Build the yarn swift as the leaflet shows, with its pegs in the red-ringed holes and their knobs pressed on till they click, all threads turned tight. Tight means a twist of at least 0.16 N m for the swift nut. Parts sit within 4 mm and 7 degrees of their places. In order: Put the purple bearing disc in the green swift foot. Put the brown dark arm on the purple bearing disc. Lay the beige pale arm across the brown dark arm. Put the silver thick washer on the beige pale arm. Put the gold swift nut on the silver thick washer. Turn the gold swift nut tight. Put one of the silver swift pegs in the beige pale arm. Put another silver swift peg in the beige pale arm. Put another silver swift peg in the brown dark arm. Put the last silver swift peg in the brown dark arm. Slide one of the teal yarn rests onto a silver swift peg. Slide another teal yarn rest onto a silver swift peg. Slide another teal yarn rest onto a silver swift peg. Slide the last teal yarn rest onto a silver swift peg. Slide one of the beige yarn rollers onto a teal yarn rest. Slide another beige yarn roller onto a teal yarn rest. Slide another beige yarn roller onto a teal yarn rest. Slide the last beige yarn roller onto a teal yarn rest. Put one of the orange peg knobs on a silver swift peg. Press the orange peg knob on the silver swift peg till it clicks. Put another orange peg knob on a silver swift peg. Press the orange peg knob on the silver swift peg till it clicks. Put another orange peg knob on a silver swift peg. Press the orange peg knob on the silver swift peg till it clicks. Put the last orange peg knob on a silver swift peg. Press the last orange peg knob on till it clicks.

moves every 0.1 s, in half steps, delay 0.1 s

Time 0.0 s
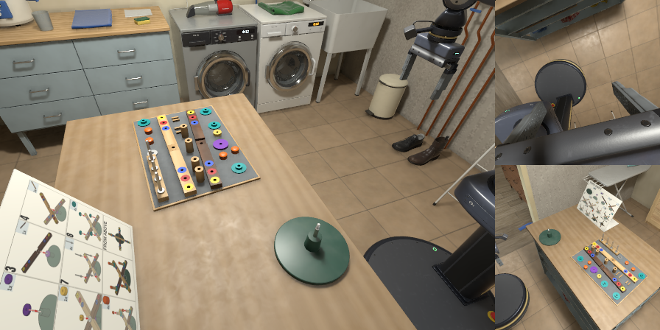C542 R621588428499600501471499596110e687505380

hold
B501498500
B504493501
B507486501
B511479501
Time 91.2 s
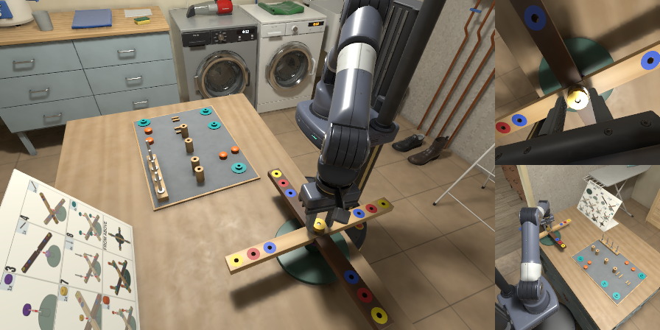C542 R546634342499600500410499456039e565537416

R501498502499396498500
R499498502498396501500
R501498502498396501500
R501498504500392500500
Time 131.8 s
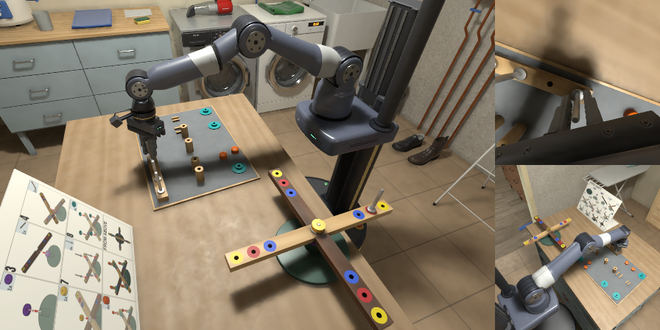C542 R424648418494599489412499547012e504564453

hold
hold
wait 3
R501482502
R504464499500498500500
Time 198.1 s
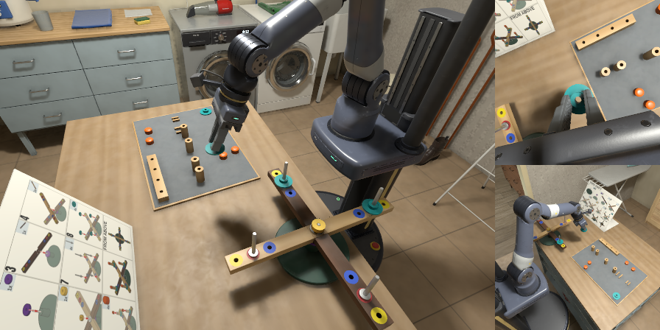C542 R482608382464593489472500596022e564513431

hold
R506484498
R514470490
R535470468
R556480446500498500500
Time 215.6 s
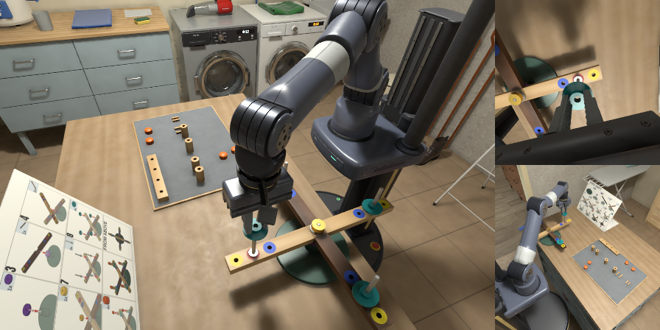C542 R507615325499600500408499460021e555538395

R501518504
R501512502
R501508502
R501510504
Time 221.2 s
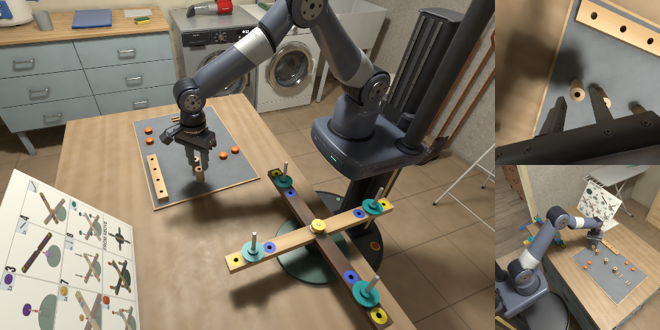C542 R466642399499600500412499547038e532536427

hold
R502508501
R502518501
R502528501
R501532502
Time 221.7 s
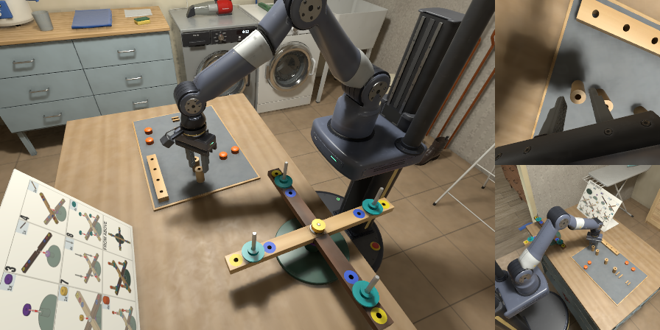C542 R467647399499600500412499547038e531537426

R501528502
R502522501
R502514501
R501506502
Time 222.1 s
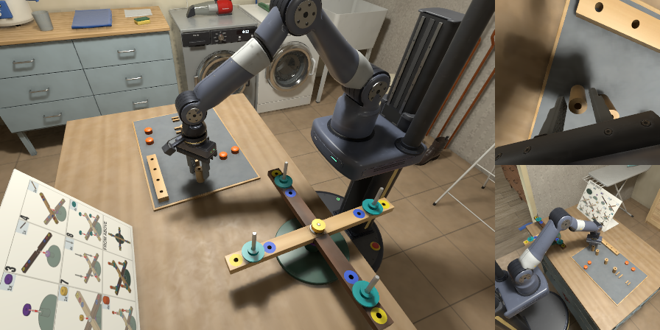C542 R467651400499600500412499547038e529540426

R501502502
hold
R502498501500500500461
R502498501
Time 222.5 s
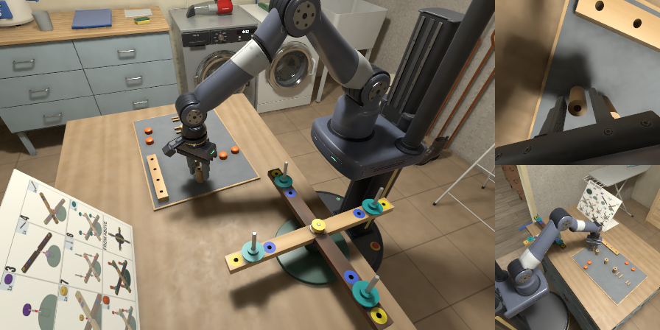C542 R466652400499600500412499547033e529540425

hold
hold
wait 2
R502482501
R506464498
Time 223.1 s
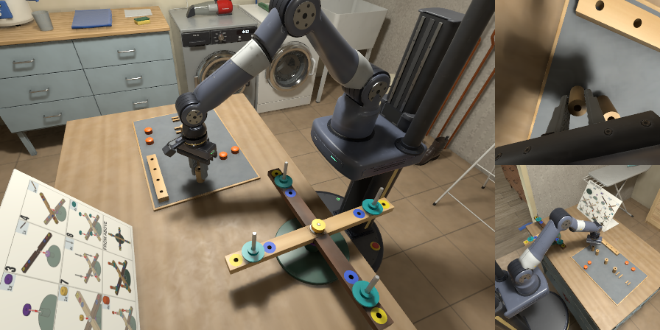C542 R467651400499600500412499547025e529539426

R523452479500504500500
R543448458500508500500
R559448443500510500500
R567452434499512498500
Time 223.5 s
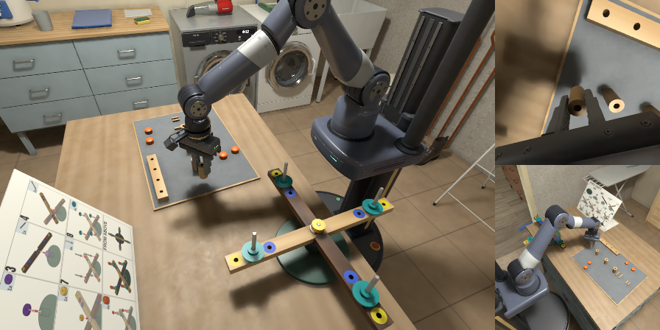C542 R475640391499600500414499551025e537532423

R571456431499516498500
R571458431500516500500
R570458430500514500500
R572460429499514498500
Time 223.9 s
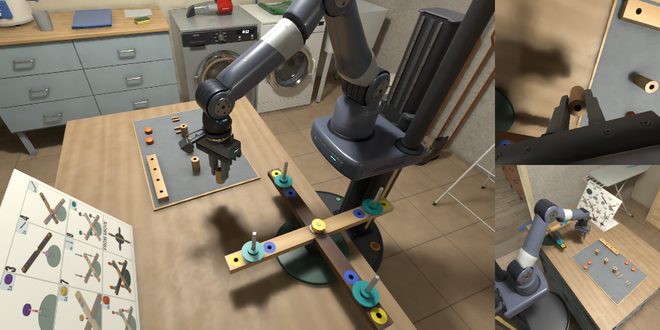C542 R490630375499600500420499561025e549526418

R573462431499516498500
R572462429498516501500
R572464429498514501500
R572464429499514498500
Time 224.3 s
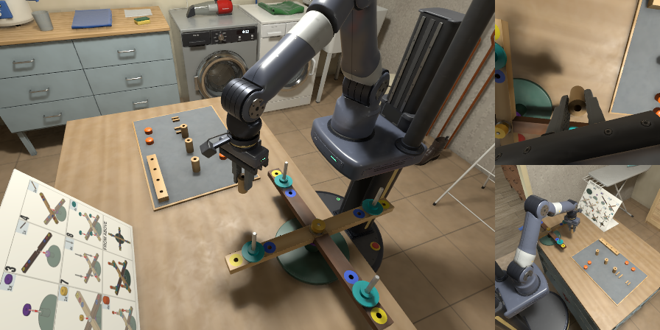C542 R504623362499600500427499568025e558522414

R572464429499516498500
R572466429500516500500
R574466427498514501500
R572466429498514499500
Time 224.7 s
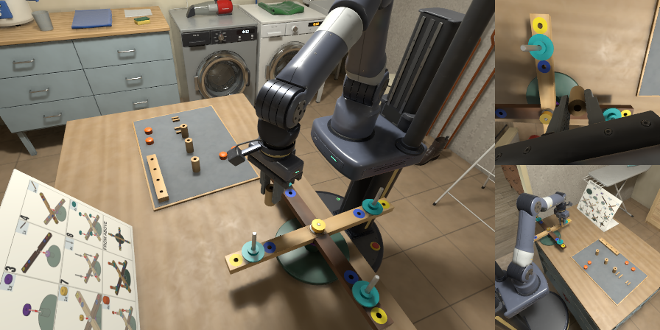C542 R521616345499600500436499577025e566522409

R570466430499514498500
R572468429500514500500
R572470429500516500500
R572468429498516501500
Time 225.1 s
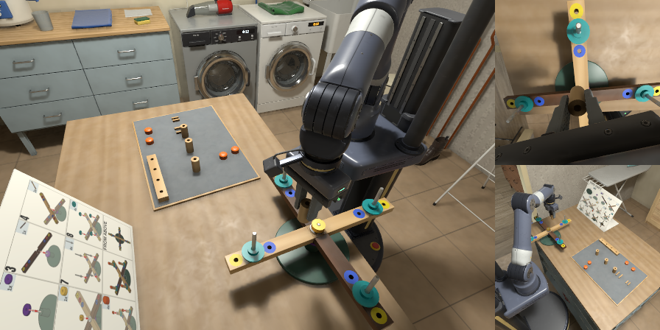C542 R539608327500600500446500584025e572524402

R572470429498514501500
R574472427499514498500
R569476432499514498500
R560480438500512500500
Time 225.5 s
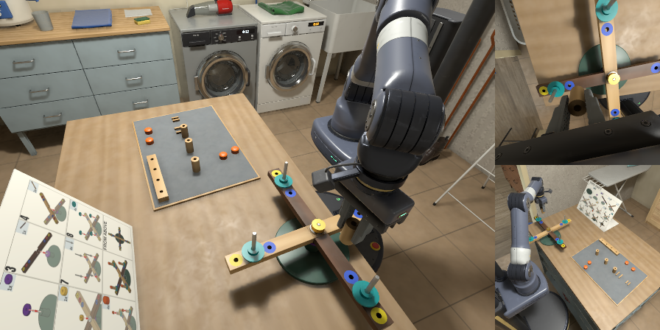C542 R555602311500600500456500590025e578530392

R548488454498508501500
R530496471
R515498488
R504502499500500500500
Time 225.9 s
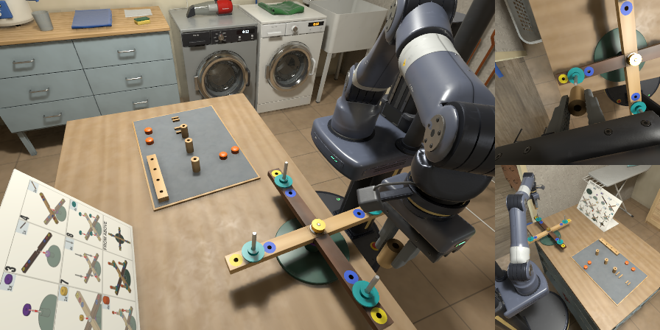C542 R562601304500600499459501591025e580534387

hold
hold
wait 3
R499498504
hold
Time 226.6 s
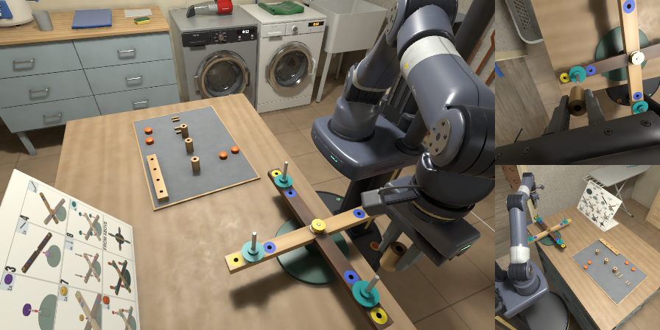C542 R562601304500600499459500591025e580534387

hold
hold
R499520502
R499542502
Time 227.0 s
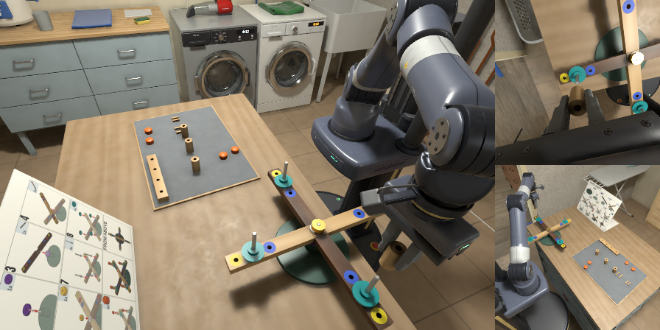C542 R562603304500600499459500591025e580534387

R499550502
R499544502
R499530502
R501518502
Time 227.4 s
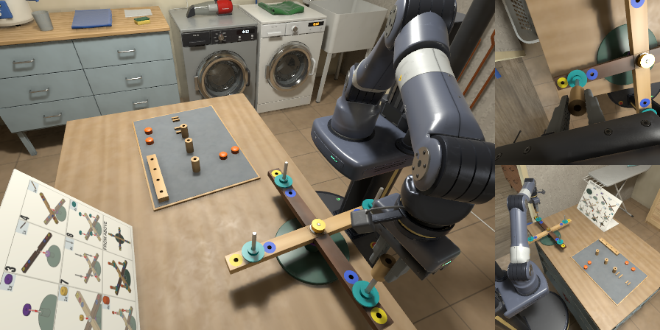C542 R562613304500600499459500591025e580536386

R501510502
R501510502
R501518502
R501528504
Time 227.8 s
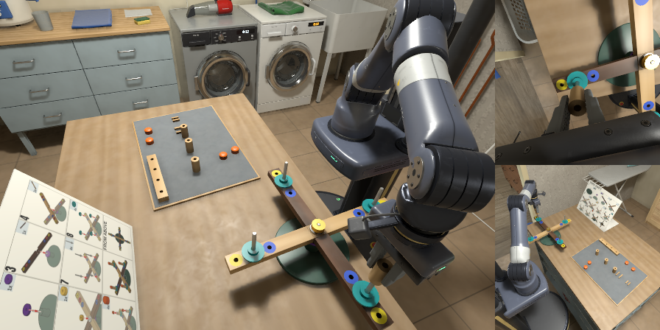C542 R562617304500600499459500591025e580537385

R501534502
R501534502
R501534502
R501530504
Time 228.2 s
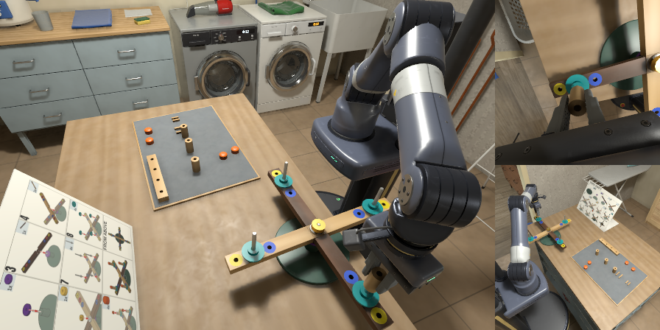C542 R562624304500600499459500591025e579538383

R501522502
R501510502
R501504502
hold
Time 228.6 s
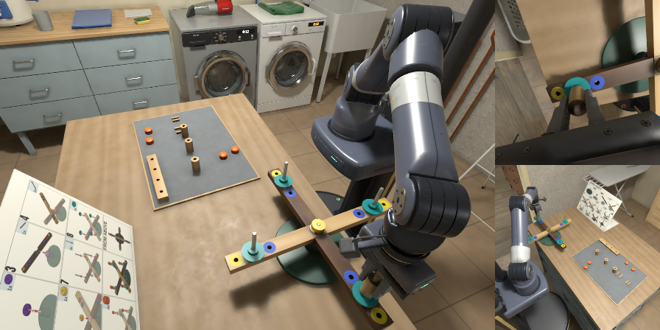C542 R562628304500600499459500591025e579539383

R501500502
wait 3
R499498502500500500513
hold
hold
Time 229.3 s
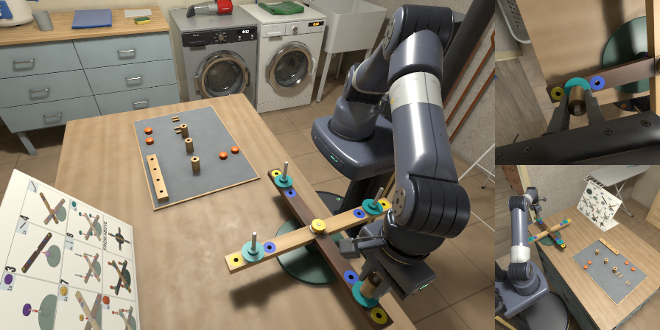C542 R562628304500600499459500591033e579540383

hold
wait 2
R501480504
R501458504
R499432504
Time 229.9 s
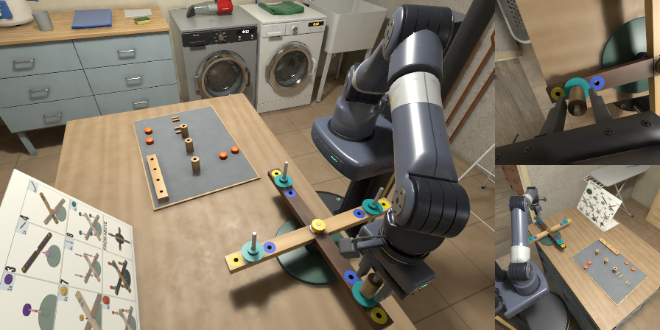C542 R562625304500600500459500591038e579538384

R491422513
R465444540
R440480570
R427500584500498500500
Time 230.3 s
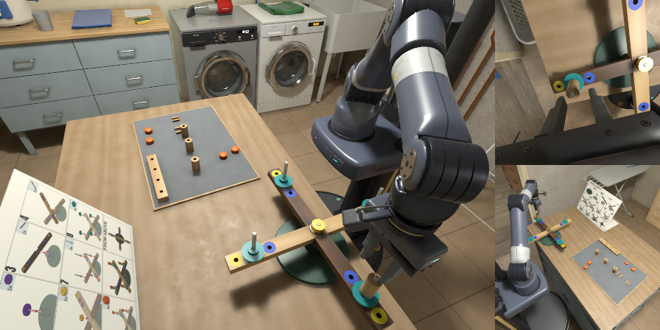C542 R556613310499600499459500591038e577531391

R425508584
R427514584
R428514581500498500500
R427516584
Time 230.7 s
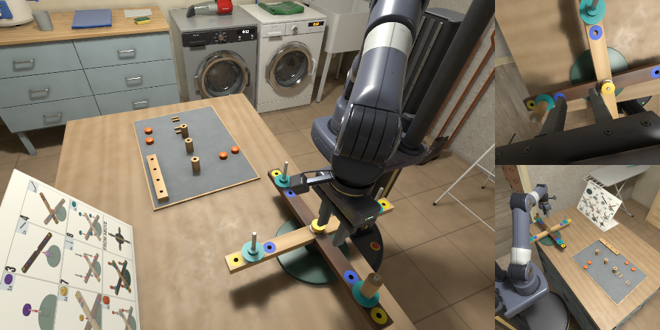C542 R538615330500600499458501591038e571524402

R428516581502498499500
R427518582
R427518582501498502500
R428518581
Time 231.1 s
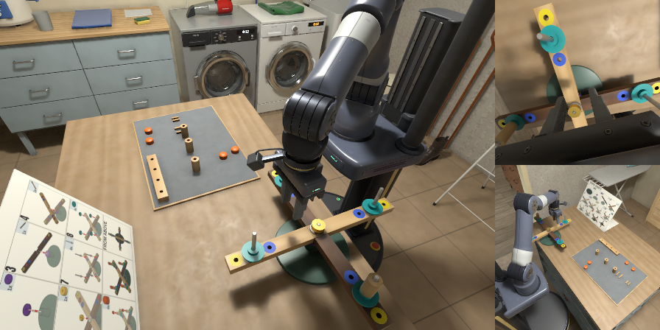C542 R521619347500600500456500590038e565522410

R427520584
R428520581500498500500
R429522583
R428522581
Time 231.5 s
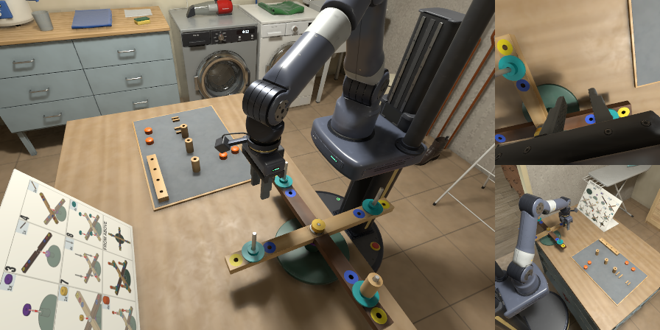C542 R505624365500600499455500589038e557522416

R428522581501498502500
R428522581
R428524581
R428524581500498500500
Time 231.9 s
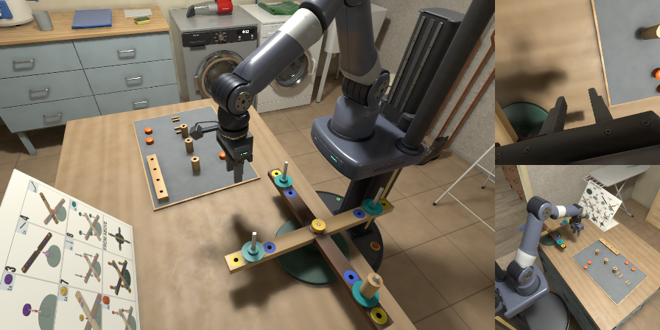C542 R488630383499600500454500589038e548524422

R430524579
R428526579
R430528581501498502500
R433528576
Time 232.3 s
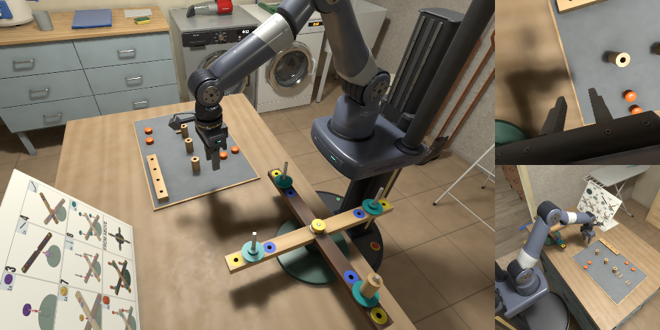C542 R474635397500600499453500588038e538530428

R441526567
R456522551
R471518532
R489510513
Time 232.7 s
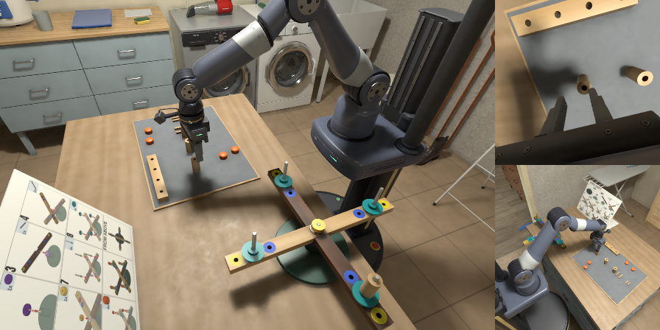C542 R462641411499600500453500588038e530536433

R499504504
R502500501
hold
hold
hold
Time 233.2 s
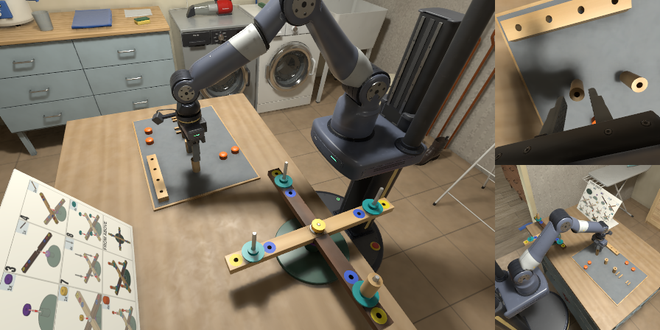C542 R461642411499600500453500588038e530536433

hold
R504498499
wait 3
R502516501
R502534501
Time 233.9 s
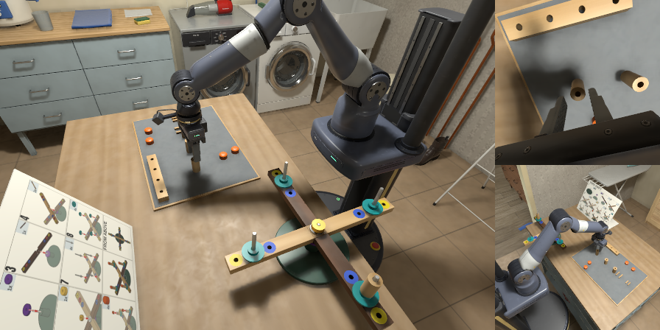C542 R462642411499600500453500588038e529537432

R502540501
R500536500500498500500
R500524500
R501512502500500500500
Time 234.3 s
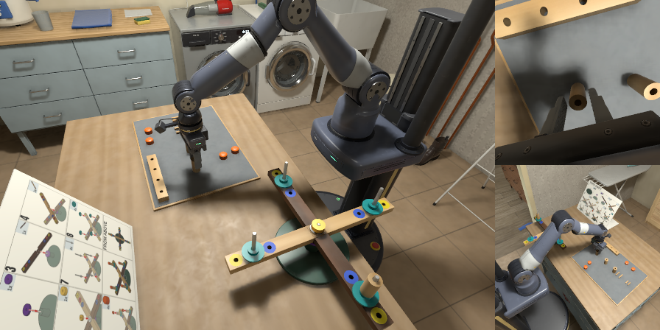C542 R462651411499600500452500588038e526540431

hold
hold
R502498499500500500462
hold
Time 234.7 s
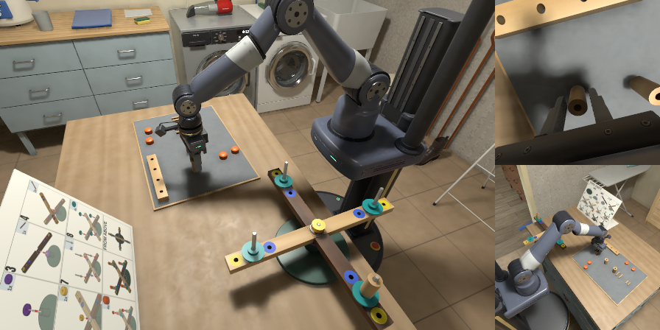C542 R462652411500600500452500588038e526541431

hold
hold
hold
hold
hold
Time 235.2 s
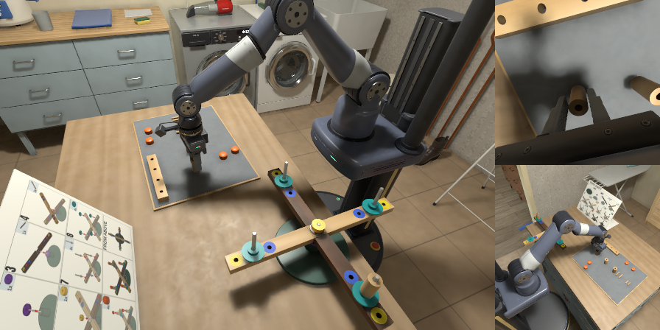C542 R462652411500600500452500588025e526541431

hold
hold
hold
R502480501
R508460500500498500500
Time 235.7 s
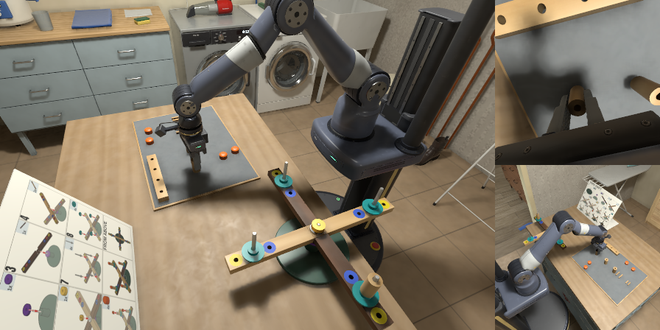C542 R462650411500600500452500588023e527540431

R525442491500490500500
R543428482500480500500
R562424475500472500500
R576428467500468500500
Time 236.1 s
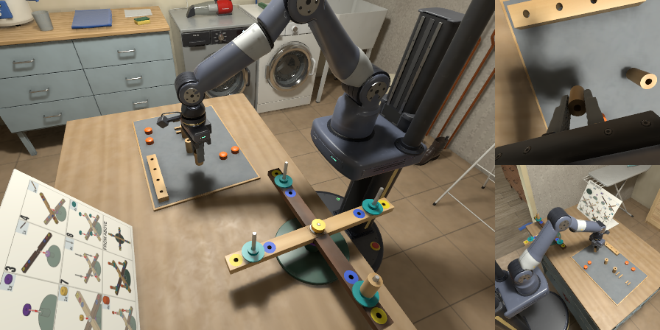C542 R470636407499600500441499580023e537529432

R584438465499466498500
R589442462499466498500
R591446461499468498500
R591450461500468500500
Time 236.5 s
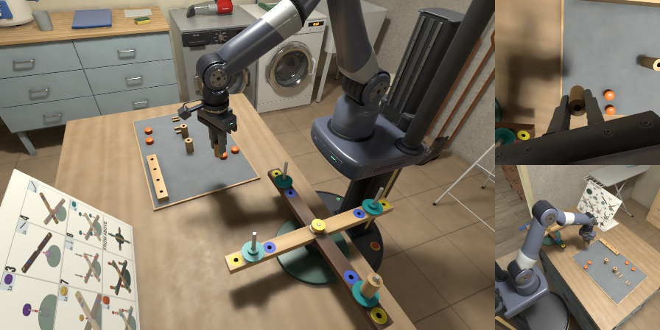C542 R487625400499600500424499565023e553518431

R592454463500468500500
R593456461499466498500
R595458460499466498500
R597460460499466498500
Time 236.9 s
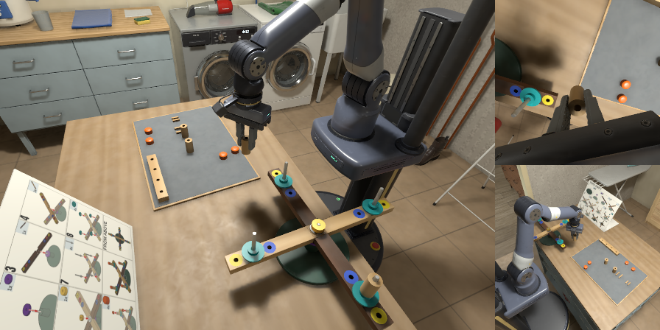C542 R510613390499600500409499541023e569511433

R595462460499468498500
R596464458499468498500
R596466458500468500500
R596468458500466500500
